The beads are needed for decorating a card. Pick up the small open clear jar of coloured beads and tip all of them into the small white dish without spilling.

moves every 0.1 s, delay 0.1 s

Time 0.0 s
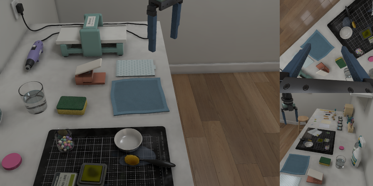C541 R515593408500600500432500427080e589539421

hold
R498501499499502499500
R496504498498504498500
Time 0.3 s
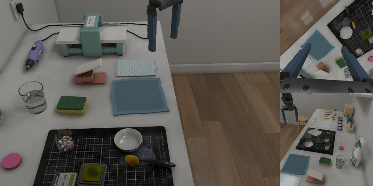C541 R515593408500600500432500427080e589539421

R493507496497506497500
R490509495496509497500
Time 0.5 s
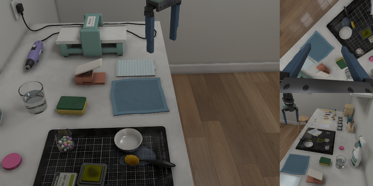C541 R514594408502600498429500430080e587540420

R487511494495512496500
R485514492494514495500
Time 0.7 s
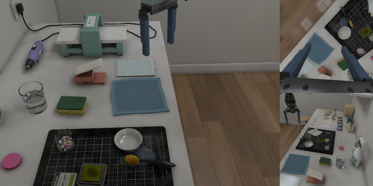C541 R512596407505600494424500435080e584541420

R483515491493515495500
R482515491492516495500
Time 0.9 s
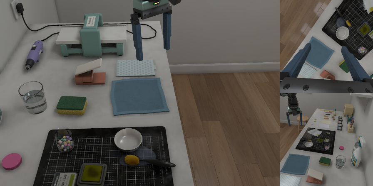C541 R508599405508599488417500444080e579543418

R483515491492517496500
R483515491492516497500
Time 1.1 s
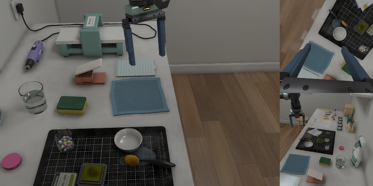C541 R504603403510598481410500455080e574546417

R482515491491516497500e486513493
R482515491491516497500e487513493
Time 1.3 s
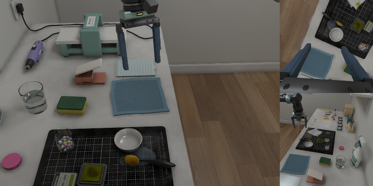C541 R500606400510596473406500467080e570550415

R481515492491516498500e488513493
R481515492491516499500
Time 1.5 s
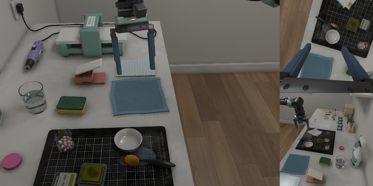C541 R496609399508594466402501479080e567553413

R482514492491516500500
R481513491491516501500
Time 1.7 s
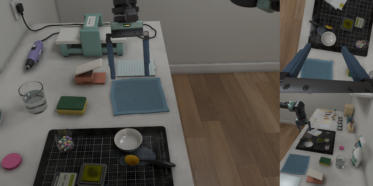C541 R492613397504591458400501491080e564556412

R481514492491516501500
R481514492491516501500
